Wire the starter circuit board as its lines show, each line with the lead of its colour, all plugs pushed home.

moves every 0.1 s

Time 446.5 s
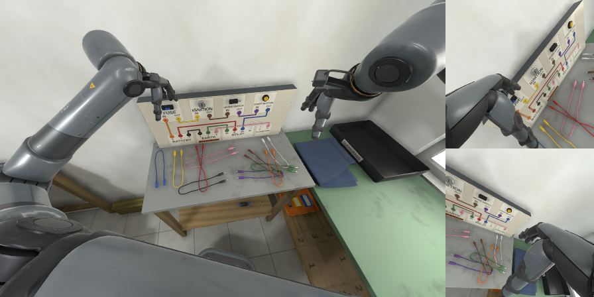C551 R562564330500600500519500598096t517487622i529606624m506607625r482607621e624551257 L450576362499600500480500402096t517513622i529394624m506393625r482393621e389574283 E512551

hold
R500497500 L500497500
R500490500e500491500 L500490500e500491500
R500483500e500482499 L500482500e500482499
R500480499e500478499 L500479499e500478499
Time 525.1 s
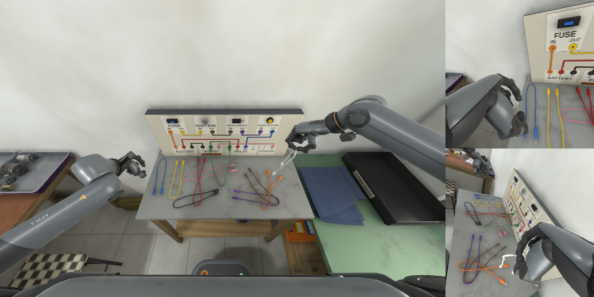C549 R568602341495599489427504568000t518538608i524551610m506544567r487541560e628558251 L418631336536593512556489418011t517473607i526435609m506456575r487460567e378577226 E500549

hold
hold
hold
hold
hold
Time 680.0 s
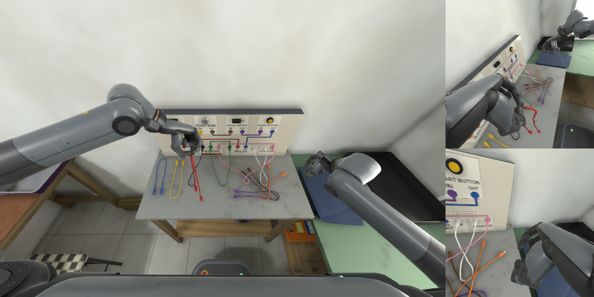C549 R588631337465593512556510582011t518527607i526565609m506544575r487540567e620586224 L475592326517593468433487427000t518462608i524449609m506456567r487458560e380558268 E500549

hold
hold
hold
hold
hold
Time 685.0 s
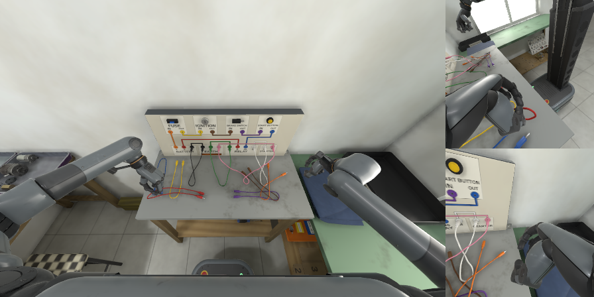C549 R588631337465593512556510582011t518527607i526565609m506544575r487540567e620586224 L424654321483593468402489517000t518462608i524449609m506456567r487458559e384578265 E500549

L484541499t501494497i500506497r500499498
L488536499500501501500m500499498r500500498
L493526500
L496517500r500500499
L498508500t500494497
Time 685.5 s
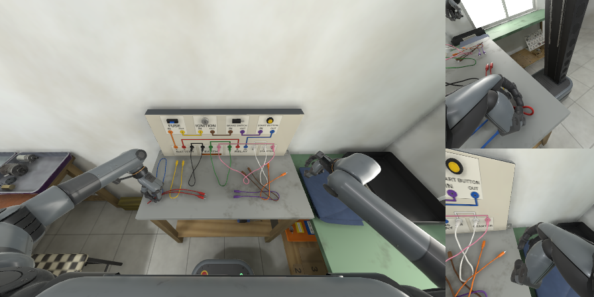C549 R588631337465593512556510582011t518527607i526565609m506544575r487540567e620586224 L418671320483593468402488519000t518462608i524449609m506455564r486458557e389585266 E500549

Lt500496498i500504498
Lt500497498i500503498m500501501r500500501
L500500500m500501502r500501502
Lm500501503r500501503
hold
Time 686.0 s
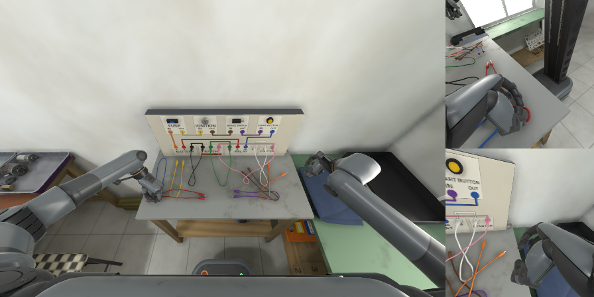C549 R588631337465593512556510582011t518527607i526565609m506544575r487540567e620586224 L418672320483593469402488519000t518462608i524449609m506456566r487458558e389586267 E500549

hold
Lm500500501
hold
hold
Lt500500499i500499499m500500502r500501502
Lt500506500i501491500m500500505r500501505
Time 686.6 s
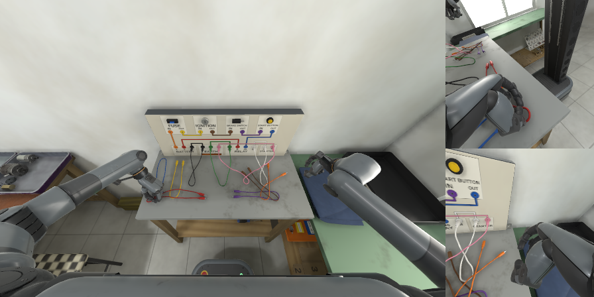C549 R588631337465593512556510582011t518527607i526565609m506544575r487540567e620586224 L418672320483593469402488519000t518462607i524449608m506456568r487459561e389586267 E500549

Lt499510500i501486500m500500506r500501506
Lm500500506
Lt500506500m500500503r500500503
Lr500500503
hold
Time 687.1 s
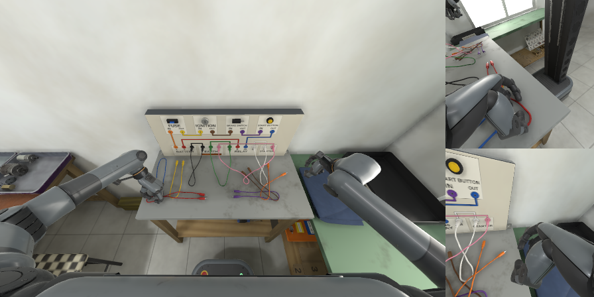C549 R588631337465593512556510582011t518527607i526565609m506544575r487540567e620586224 L418672320483593469402488519010t517472607i526435609m506456575r487460567e389585267 E500549

L500500500
hold
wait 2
Lr500500499
hold
L500499500
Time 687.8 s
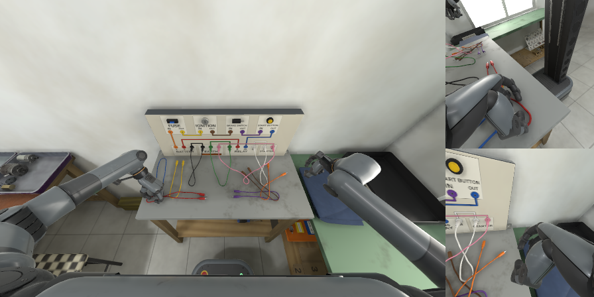C549 R588631337465593512556510582011t518527607i526565609m506544575r487540567e620586224 L418672320483593469402488519011t517472607i526435609m506456575r487460567e389585267 E500549

L500496500
L500491500
L501485500500499500500
L503480500500497500500
L508478499500489499500
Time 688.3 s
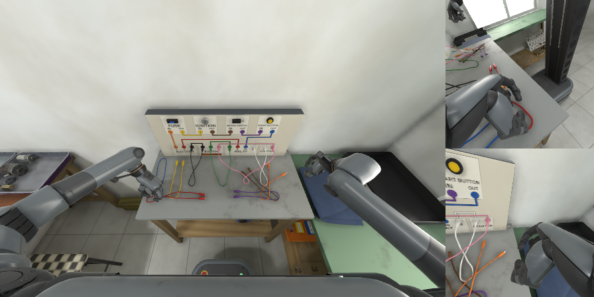C549 R588631337465593512556510582011t518527607i526565609m506544575r487540567e620586224 L418665320483593468402488517011t517472607i526435609m506456575r487460567e387582265 E500549

L515478499501481499500e487486486
L520483499501476499500e487487482
L523490499501472498500e489491480
L525495499501470498500e490492479
L524498499501471499500
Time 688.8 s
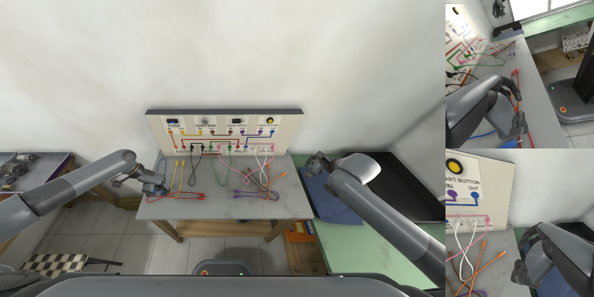C549 R588631337465593512556510582011t518527607i526565609m506544575r487540567e620586224 L430658320500594466405490470011t517473607i526435609m506456575r487460567e380576255 E500549

L524500499502471499500
L524500499502470499500
L524500498502470500500
L524501498502470500500
L525500498502471499500
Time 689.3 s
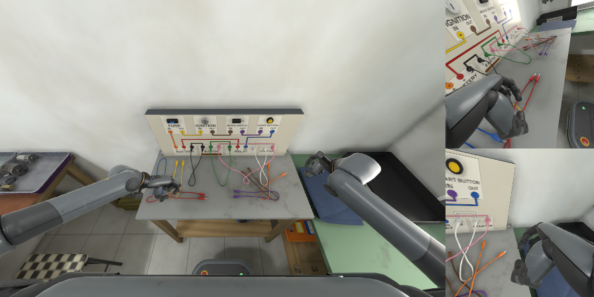C549 R588631337465593512556510582011t518527607i526565609m506544575r487540567e620586224 L444658320517595475436492424011t517473607i526435609m506456575r487460567e377573245 E500549

L527500497502471499500e510532469
L527500497502471500500e521549461
L525500497502470501500e532556459
L525500498503470502500e542556462
L525501499502470502500e550553467
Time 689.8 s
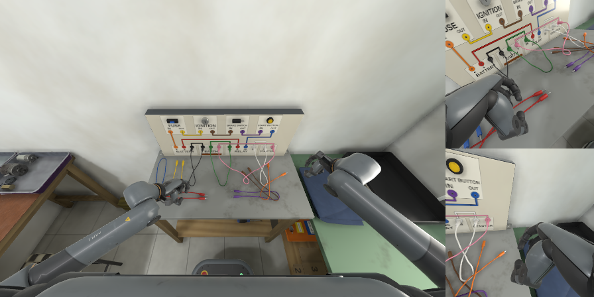C549 R589631337465593512556510582011t518527607i526565609m506544575r487540567e620586224 L459657319528596491485495401011t517473607i526435609m506456575r487460567e390597227 E500549

L525503498501470502500e556547473
L525505498501470502500e558539479
L523509498501473502500e554530486
L519512498501479502500e544521492
L512515499501487502500e528511496
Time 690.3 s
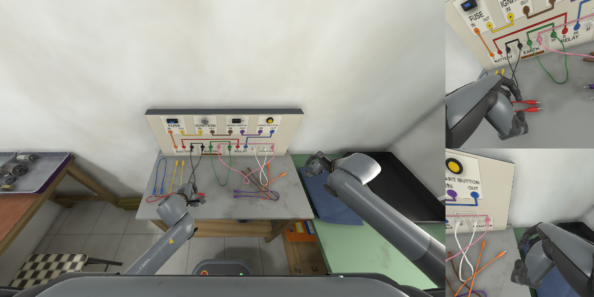C549 R588631337465593512556510582011t518527607i526565609m506544575r487540567e620586224 L471660319526596508536498407011t517473607i526435609m506456575r487460567e418616217 E500549

L505516500500495501500
L501511500
hold
hold
hold
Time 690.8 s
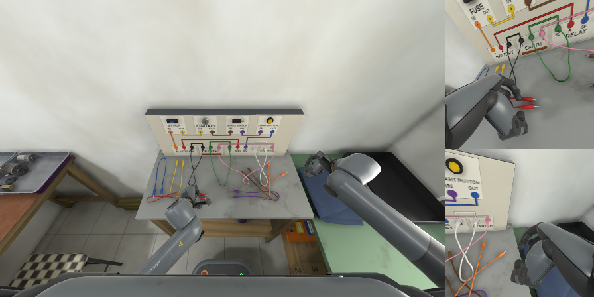C549 R588631337465593512556510582011t518527607i526565609m506544575r487540567e620586224 L472665319524597509540498408011t517473607i526435609m506456575r487460567e421617216 E500549

L499503502t500497500i500503500
L497507505t500499500i500501500
L495514508t500496499i500503499m500500498r500500498
L494519509t500498500i500502500m500500501r500500499
L496516505t500499500i500502500m500501500
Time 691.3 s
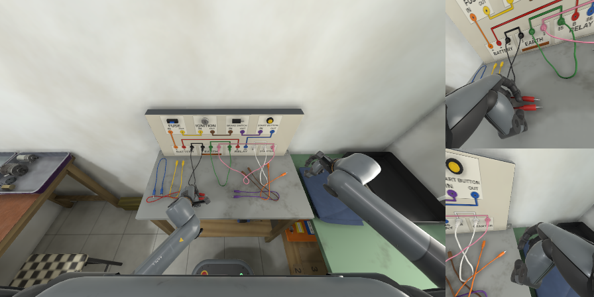C549 R588631337465593512556510582011t518527607i526565609m506544575r487540567e620586224 L470672322524597509540498408006t518469607i525438608m506456574r487460566e421617218 E500549

L499510502m500500501r500500501
L500505500t500501500i500501500
L500504499t500498499i500503499m500500499r500500499
Lt501495498i500505498m500500497r500500497
L501502500t500499500i500499501m500500501r500500501
